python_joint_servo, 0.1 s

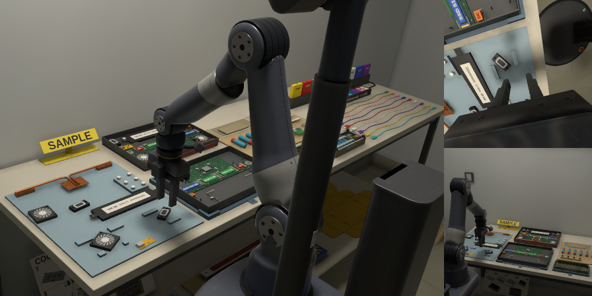R joints -1 27 104 0 48 -91, 433 6 95, 0 -1 -100, -100 -4 0, 36. Torso joints 492. Base. Camera -409 768 809, 59 -67 -44, -71 -70 10
arm.servo_j([-0.019, 0.480, 1.817, -0.007, 0.845, -1.584])
arm.gripper.move(0.036)
torso.move(0.492)
base.move(0.000, 0.000, 0.000)

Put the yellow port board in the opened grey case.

arm.servo_j([-0.165, 0.464, 1.858, 0.001, 0.823, -1.454])
